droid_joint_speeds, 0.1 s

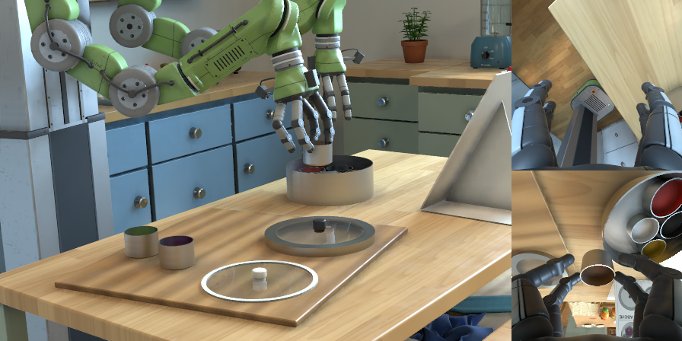R joints -24 8 36 78 118 138 66, 555 -26 129, 28 -4 -96, 14 99 0, 60, tips 18 -38 139, 18 38 139, -18 34 148, -18 -32 148. L joints 25 -24 81 57 118 151 -134, 432 360 127, -1 0 -100, 69 -73 0, 126, tips 18 74 147, 18 -74 147, -18 -74 147, -18 74 147. Torso joints 779. Base. Camera 1224 -1503 446, -46 86 -22, 89 46 -5

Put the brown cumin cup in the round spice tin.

[-0.27, 0.59, -0.33, -0.45, -0.13, -0.03, 0.86, 0.52, 0.000, 0.000, 0.000, 0.000, 0.000, 0.000, 0.000, 0.000, 0.000, 0.000, 0.000, 0.000, 0.00, 0.00, 0.00, 0.00, 0.00, 0.00, 0.00, 0.00, 0.000, 0.000, 0.000, 0.000, 0.000, 0.000, 0.000, 0.000, 0.000, 0.000, 0.000, 0.000, 0.000, 0.000, 0.000, 0.00]
